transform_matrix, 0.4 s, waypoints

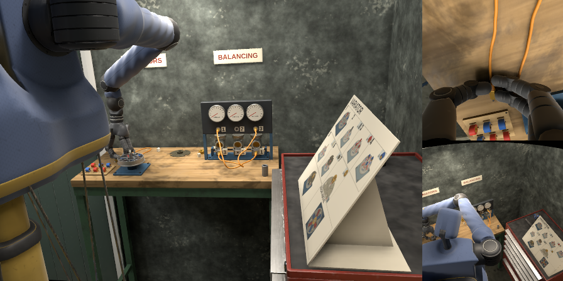R 670 302 5, -12 -2 -99, -2 -100 2, 2, tips 0 -13 159, 15 7 160, -15 15 159. Base. Camera -548 -873 579, 83 47 -30, 47 -88 -7
matrix: 0.992 -0.019 -0.123 0.670 -0.021 -1.000 -0.015 0.302 -0.122 0.018 -0.992 0.005; gripper: 0.002; thumb: 0.000 -0.013 0.159; index: 0.015 0.007 0.160; middle: -0.015 0.015 0.159
base: 0.000 0.000 0.000

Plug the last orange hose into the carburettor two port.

matrix: 0.993 -0.019 -0.120 0.669 -0.019 -1.000 -0.002 0.303 -0.120 0.004 -0.993 0.008; gripper: 0.000; thumb: 0.000 -0.010 0.157; index: 0.015 0.005 0.159; middle: -0.015 0.014 0.159
